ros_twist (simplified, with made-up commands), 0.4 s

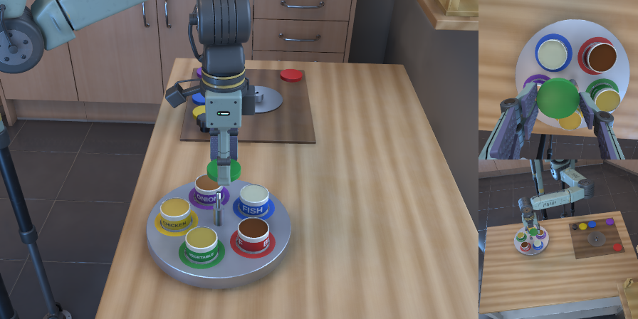R 582 -315 131, 0 1 -100, -15 -99 -1, 54. Camera 478 -1017 659, 15 79 -59, 98 -17 1

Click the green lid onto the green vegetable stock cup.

twist: {linear: {x: -0.099, y: -0.181, z: -0.029}, angular: {x: 0.00, y: 0.00, z: 0.00}}
gripper: {position: 0.043}
